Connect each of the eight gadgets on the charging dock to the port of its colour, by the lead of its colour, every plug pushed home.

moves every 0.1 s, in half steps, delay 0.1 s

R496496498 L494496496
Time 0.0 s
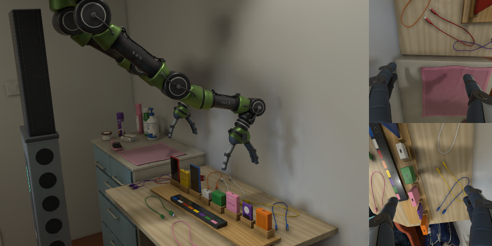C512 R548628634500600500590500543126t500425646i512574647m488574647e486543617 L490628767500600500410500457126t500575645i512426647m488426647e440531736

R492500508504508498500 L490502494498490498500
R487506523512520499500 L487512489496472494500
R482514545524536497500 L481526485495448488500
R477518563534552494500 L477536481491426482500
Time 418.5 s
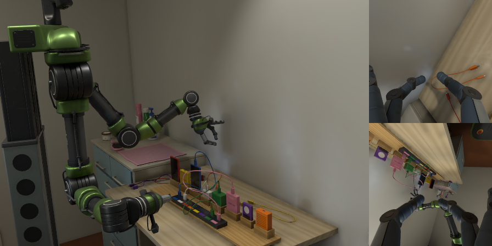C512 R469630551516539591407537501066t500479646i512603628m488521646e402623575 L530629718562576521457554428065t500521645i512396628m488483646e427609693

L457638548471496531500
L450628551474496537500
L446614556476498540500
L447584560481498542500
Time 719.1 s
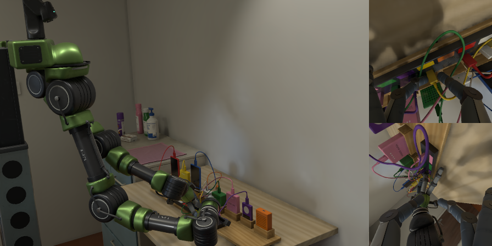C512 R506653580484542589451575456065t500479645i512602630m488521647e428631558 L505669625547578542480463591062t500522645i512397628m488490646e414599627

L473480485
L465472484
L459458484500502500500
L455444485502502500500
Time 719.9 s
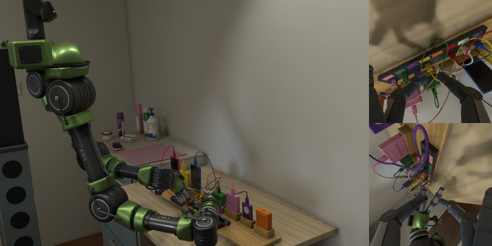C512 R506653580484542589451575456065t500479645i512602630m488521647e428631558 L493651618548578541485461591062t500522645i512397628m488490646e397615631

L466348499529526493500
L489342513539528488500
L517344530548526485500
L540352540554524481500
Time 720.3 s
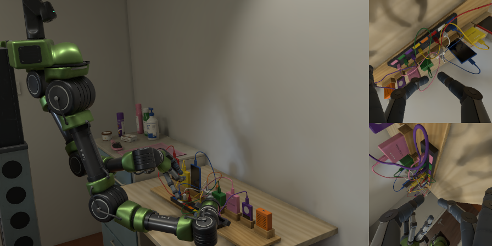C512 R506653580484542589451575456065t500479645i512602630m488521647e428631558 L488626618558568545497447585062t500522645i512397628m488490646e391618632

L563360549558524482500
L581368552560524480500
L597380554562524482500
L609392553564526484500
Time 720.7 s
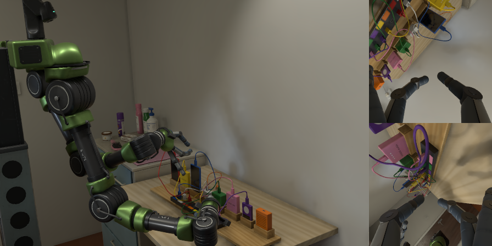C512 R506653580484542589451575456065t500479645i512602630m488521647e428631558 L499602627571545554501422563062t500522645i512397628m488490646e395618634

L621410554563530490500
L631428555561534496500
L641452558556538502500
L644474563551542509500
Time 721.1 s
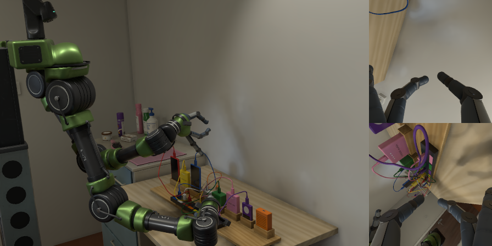C512 R506653580484542589451575456065t500479645i512602630m488521647e428631558 L518587635580524555504406535062t500522645i512397628m488490646e400616638

L643502573547544517500
L637526580538546524500
L624550589529548531500
L607562591521548534500
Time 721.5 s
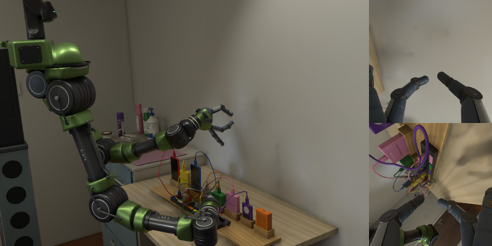C512 R506653580484542589451575456065t500479645i512602630m488521647e428631558 L545586647591518538519402502062t500522645i512397628m488490646e411612651

L573558578513538531500
L540546558506526525500
L518534540500518518500
L511526533501514514500
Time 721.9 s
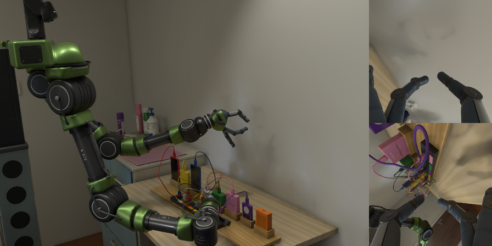C512 R506653581484542589451575456065t500479645i512602630m488521647e428631558 L558596659592532521534407489062t500522645i512397628m488490646e415609659

L511526531501512514500
L511526531501512514500
L513524531499512512500
L511524531499512514500
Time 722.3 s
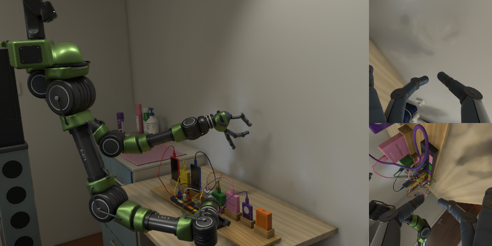C512 R506653580484542589451575456065t500479645i512602630m488521647e428631558 L560601664591538515540409487062t500522645i512397628m488490646e416608662

L504532541498514518500
L497540548498516524500
L494546558497518530500
L492548559495518532500
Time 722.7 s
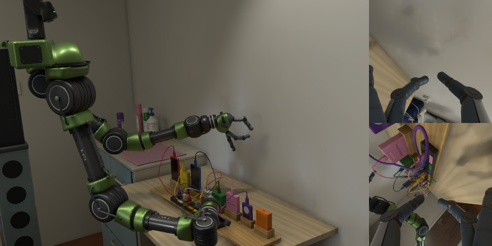C512 R506653580484542589451575456065t500479645i512602630m488521647e428631558 L562606670588547507547413484062t500522645i512397628m488490646e418606667

L478562574494524542500
L459578588493530552500
L432592594496532564500
L413598586499532568500
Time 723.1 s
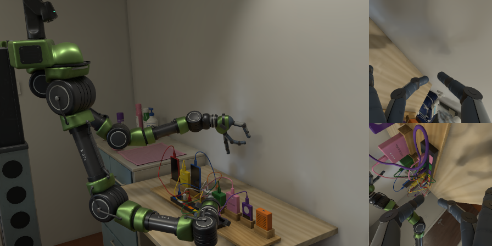C512 R506653580484542589451575456065t500479645i512602630m488521647e428631558 L559618681575566495564426479062t500522645i512397628m488490646e420603676

L399600566509528569500
L393604547519526568500
L391610527532522565500
L394614515540522560500
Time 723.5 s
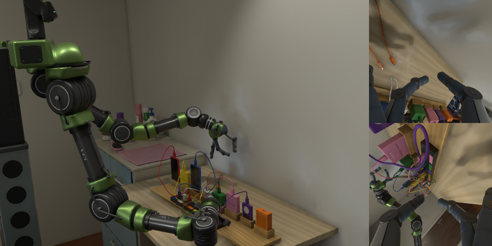C512 R506653580484542589451575456065t500479645i512602630m488521647e428631558 L540639695537592489584462461062t500522645i512397628m488490646e421600685

L401614506545520553500
L413604501544518545500
L434586499535512532500
L456564502526508521500
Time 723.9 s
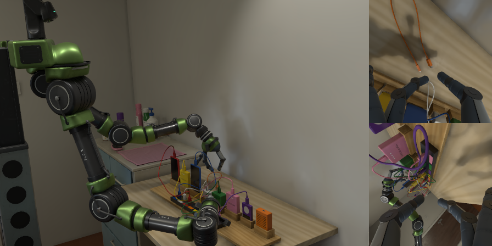C512 R506653580484542589451575456065t500479645i512602630m488521647e428631558 L524658696508599511585499447062t500522645i512397628m488490646e419604680

L476536502515506512500
L488516501
L494504499
hold
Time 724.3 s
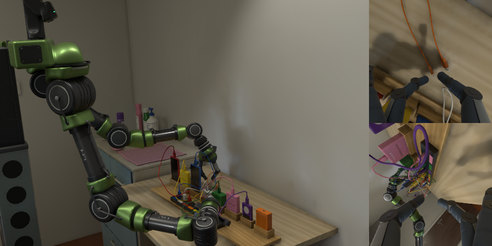C512 R506653580484542589451575456065t500479645i512602630m488521647e428631558 L519665697501598519583510445062t500522645i512397628m488490646e419604679

hold
hold
L496516500500498500500
L496534498
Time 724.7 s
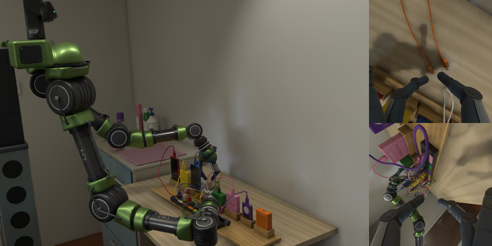C512 R506653580484542589451575456065t500479645i512602630m488521647e428631558 L519665697501598519583510445062t500522645i512397628m488490646e419604679

L494548497500498500500
L496548498
L496544498500498498500
L496538500
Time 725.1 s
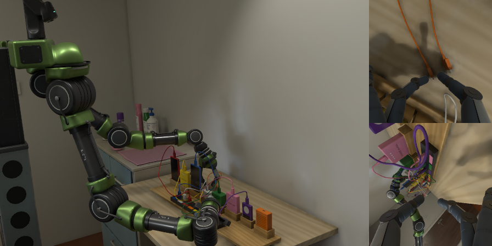C512 R506653580484542589451575456065t500479645i512602630m488521647e428631558 L519674696501598520583510446062t500522645i512397628m488490646e420603679

L496524500
hold
hold
Lt500501501
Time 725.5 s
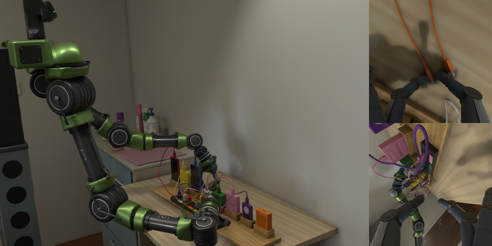C512 R506653580484542589451575456065t500479645i512602630m488521647e428631558 L519677696501598520584510446061t500522645i512397628m488490646e420603679

Lt500502501
Lt500503501
Lt500493501m500508497
Lt500482499
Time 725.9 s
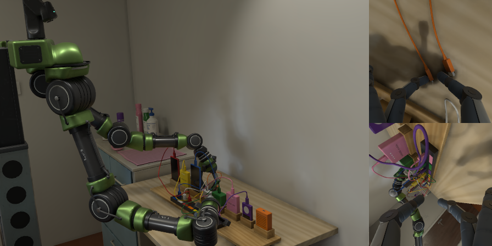C512 R506653580484542589451575456065t500479645i512602630m488521647e428631558 L519677696501598519584509446060t500521646i512397628m488491646e420603679

Lm500506497
Lm500503498
Lm500508496
Lm500514493
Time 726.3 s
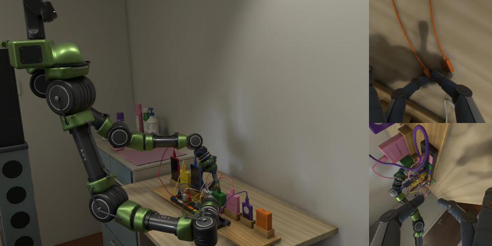C512 R506653580484542589451575456065t500479645i512602630m488521647e428631558 L519677696501598519584510446048t500509646i512397628m488491646e420603679

Lm500519490
Lm500522488
Lm500521488
Lm500521487
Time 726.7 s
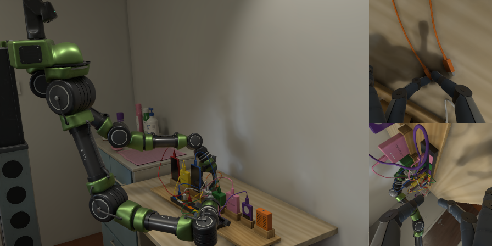C512 R506653580484542589451575456065t500479645i512602630m488521647e428631558 L519677696501598520584510446048t500510646i512397628m488494645e420603679

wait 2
Lt500512500m500486502
Lt500516499m500486501
Lt500515498m500486501
Lt500518499m500491501
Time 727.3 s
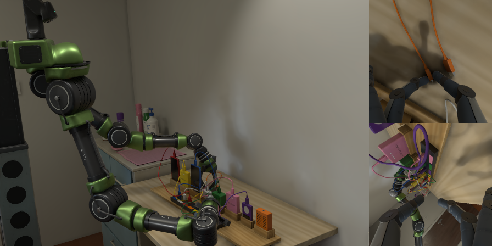C512 R506653580484542589451575456065t500479645i512602630m488521647e428631558 L519677696501598520584510446061t500518645i512397628m488484645e420603679

Lt500513501m500499501
Lt500505503m500503500
Lt500498504
hold
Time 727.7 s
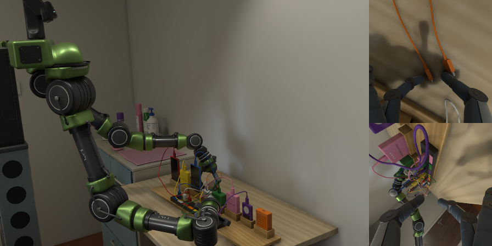C512 R506653580484542589451575456065t500479645i512602630m488521647e428631558 L519676696502598519584509446073t500529646i512397628m488481646e420603679

L496504502500500502500m500502500
hold
hold
hold
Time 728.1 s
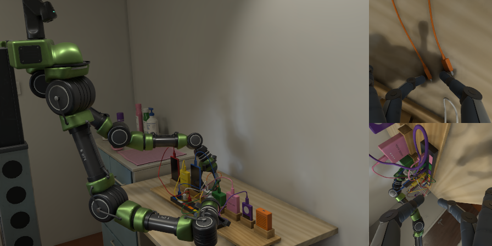C512 R506653580484542589451575456065t500479645i512602630m488521647e428631558 L520676696502598519584509446069t500526648i512397628m488484646e420603679

L493508507
L493508511
hold
hold
hold
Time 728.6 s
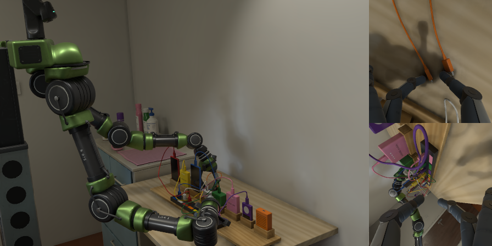C512 R506653580484542589451575456065t500479645i512602630m488521647e428631558 L519676697502598519584509446069t500526648i512397628m488484646e420603679

hold
hold
hold
L496504504
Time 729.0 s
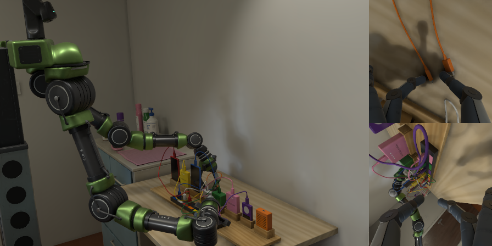C512 R506653580484542589451575456065t500479645i512602630m488521647e428631558 L519676697502598519584509446069t500526648i512397628m488484646e420603679

L498500500
hold
hold
hold
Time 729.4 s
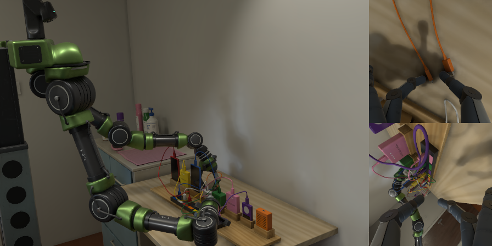C512 R506653580484542589451575456065t500479645i512602630m488521647e428631558 L520676697501598519584509446069t500526648i512397628m488484646e421602679

Lt500500499m500510500
Lt500481497m500514497
Lt500476496m500512497
Lt500480496
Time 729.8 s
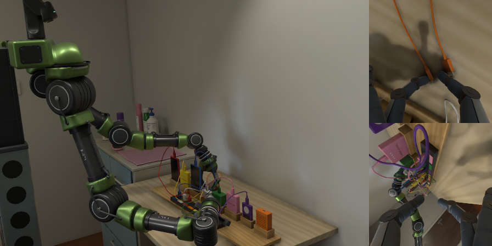C512 R506653580484542589451575456065t500479645i512602630m488521647e428631558 L519676697501598519584510446050t500513646i512397628m488494644e421602679

Lt500488497m500505498
Lt500492497m500510496
Lm500516493
Lm500521489
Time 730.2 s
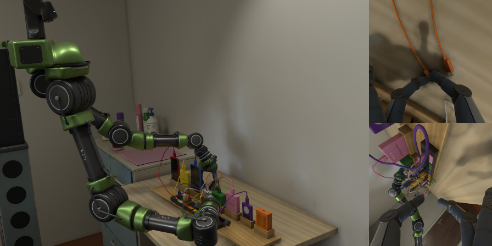C512 R506653580484542589451575456065t500479645i512602630m488521647e428631558 L519676697501598519584510446047t500508646i512397628m488491645e421602679

Lm500522488
Lm500521488
hold
hold
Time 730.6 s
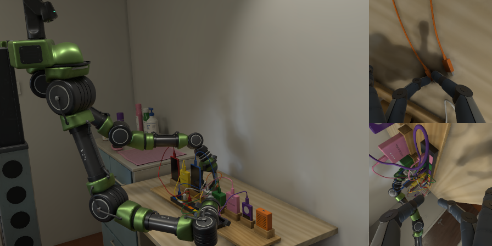C512 R506653580484542589451575456065t500479645i512602630m488521647e428631558 L520676697501598519584510446048t500510646i512397628m488494645e421602679

R489474489500502500500 L500490504498498498500
R482446480502504500500 L505476509496496498500
R472410483506510503500 L520442520489488493500
R468384501510516503500 L537408532481482490500
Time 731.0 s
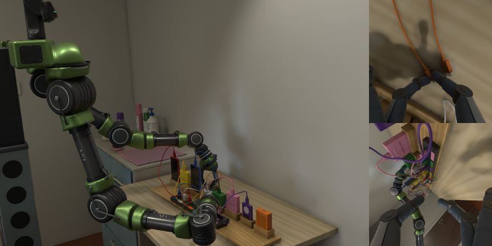C512 R504645578486541590449575458065t500479645i512602630m488521647e425631558 L521673698502598517585508448048t500510646i512397628m488494645e421602680

R471374531518522504500 L547380537471476487500
R480374558524526504500 L549362537465476486500
R492378582532528505500 L544354527461478488500
R505382593536530506500 L539350516459482488500
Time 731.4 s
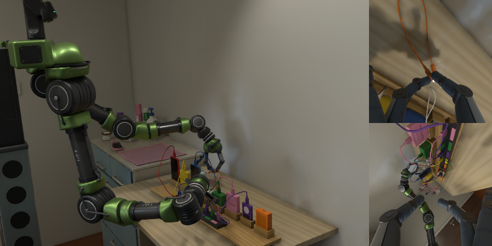C512 R501624586499531595442578474065t500479645i512602630m488521647e414634564 L530651703508600499591492460048t500510646i512397628m488494645e425594687

R514388600539532508500 L530348501459488490500
R522392603541534508500 L521346488459496490500
R528400601541536510500 L512346477459502490500
R534408602541538510500 L503346468461508488500
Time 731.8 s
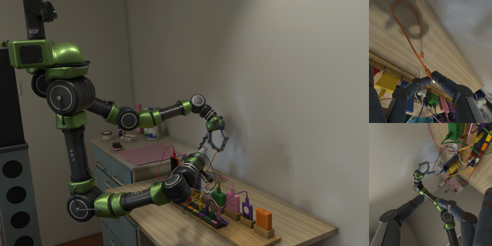C512 R506605603516509598436577503065t500479645i512602630m488521647e404634569 L535625701515596476592478468048t500510646i512397628m488494645e429586693

R540420601537538514500 L494350461465514488500
R542432601533538515500 L486350456471520487500
R544446603528540517500 L481352454475524485500
R542458603522540518500 L479356454480524484500
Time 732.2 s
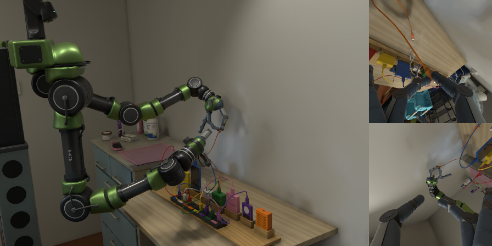C512 R514592620537492593434568532065t500479645i512602630m488521647e399634568 L534599694518588457587465465048t500510646i512397628m488494645e430582695

R529472587516532518500 L478382464487522485500
R519484570509524515500 L481410474491516487500
R513488554507520511500 L484432482495512489500
R509490547505516509500 L485440486495510489500
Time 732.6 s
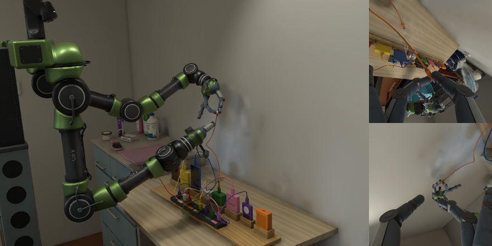C512 R519588633552490585435559548065t500479645i512602630m488521647e401634568 L531581688520584450579456458048t500510646i512397628m488494645e432579696

R509490547505516511500 L487440487497512490500
R507494567502520516500 L482416484498514484500
R507496593502528522500 L478384482498516476500
R499502614501532528500 L472358481499518468500
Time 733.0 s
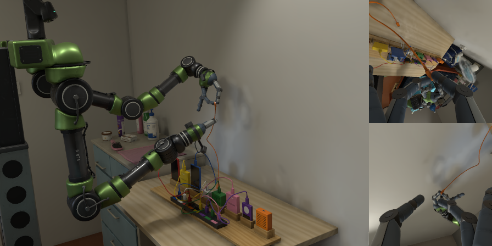C512 R521587644563492577437552557065t500479645i512602630m488521647e406634570 L528568686524581447571448453048t500510646i512397628m488494645e433576697

R488508623501536532500 L471348485500516462500
R475516624496536536500 L473346489500514460500
R466524619494536540500 L473346493500510458500
R455534612490538541500 L475344493498506458500
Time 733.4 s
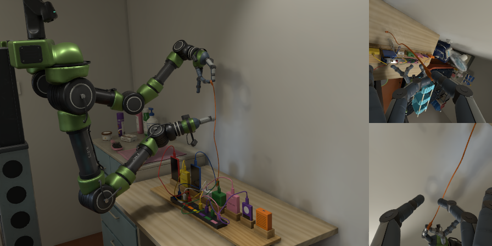C512 R519590664578507562441541570065t500479645i512602630m488521647e415633583 L524542684538574445553434447048t500510646i512397628m488494645e434569699

R447542603488542543500 L474344495496504455500
R443550587484544541500 L476354496494502459500
R445552571480544538500 L478370496490502461500
R453548546481538530500 L483400492489502469500
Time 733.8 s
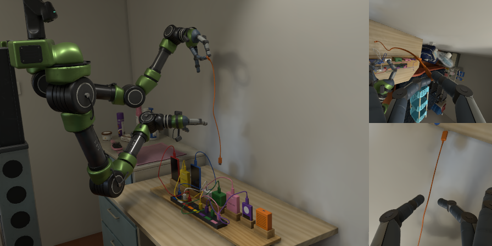C512 R510599680587531540451534580065t500479645i512602630m488521647e420627603 L521516683554561442535422449048t500510646i512397628m488494645e435563702

R467540527484530522500 L489432491490502479500
R481526510489520513500 L493462491
L497482494497500494500
hold
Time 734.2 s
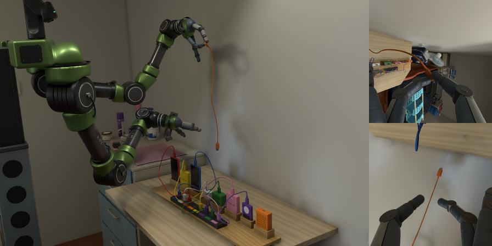C512 R506605684588542524460536584065t500479645i512602630m488521647e421623611 L520507682559554439526416452048t500510646i512397628m488494645e435561703

hold
hold
hold
hold
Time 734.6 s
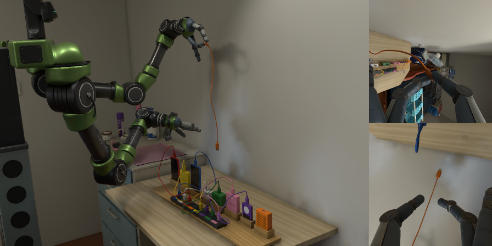C512 R506605684588542524460536584065t500479645i512602630m488521647e421622612 L520507682559553439526416452048t500510646i512397628m488494645e435561703

R500500496 L499498494
R502500496
hold
hold
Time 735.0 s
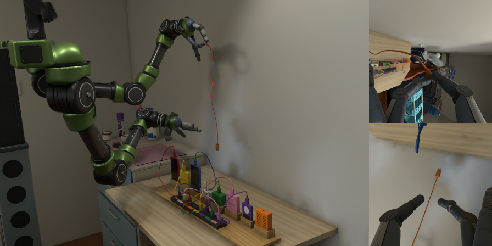C512 R506605683587542524460536584065t500479645i512602630m488521647e421623611 L520507682559553439526416452048t500510646i512397628m488494645e435561703

R498498498
hold
hold
hold
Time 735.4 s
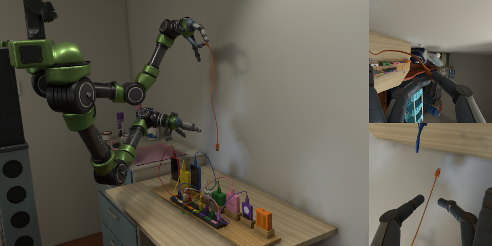C512 R506605683587542524460536584065t500479645i512602630m488521647e421623611 L520507682559553439526416452048t500510646i512397628m488494645e435561703

hold
hold
hold
hold
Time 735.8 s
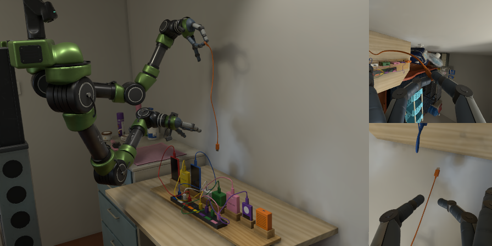C512 R506605683587542524460536584065t500479645i512602630m488521647e421623611 L520507682559553439526416452048t500510646i512397628m488494645e435561703

hold
hold
hold
hold
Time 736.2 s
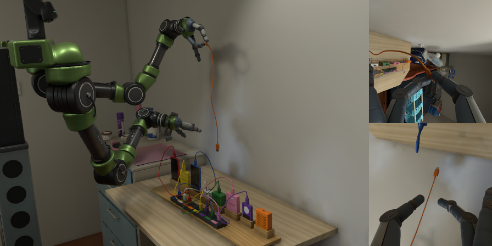C512 R506605683587542524460536584065t500479645i512602630m488521647e421623611 L520507682559553439526416452048t500510646i512397628m488494645e435561703

hold
hold
hold
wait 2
R511484487504494500500
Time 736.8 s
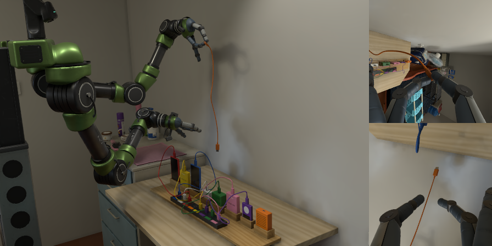C512 R506605683587542524460536584065t500479645i512602630m488521647e421623611 L520507682559553439526416452048t500510646i512397628m488494645e435561703

R528474479508486505500
R555486471508476519500
R575512473505468535500
R583540490499460546500
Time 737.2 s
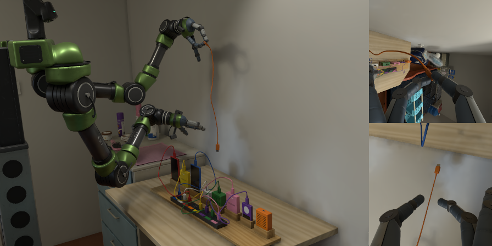C512 R514604680580549535447529580065t500479645i512602630m488521647e425623608 L520507682559553439526416452048t500510646i512397628m488494645e435561703

R579554512493452550500
R565556529486440541500 L498500498
R549552531481432528500
R527550513479430512500
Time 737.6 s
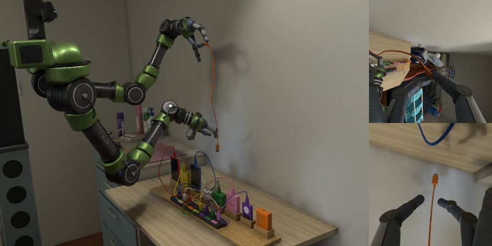C512 R526614684550569552419517556065t500479645i512602630m488521647e435620607 L520507682559553439526416452048t500510646i512397628m488494645e435561703

R507546491478438498500
R496544481483452492500
R496536483487468493500
R497522492492484495500
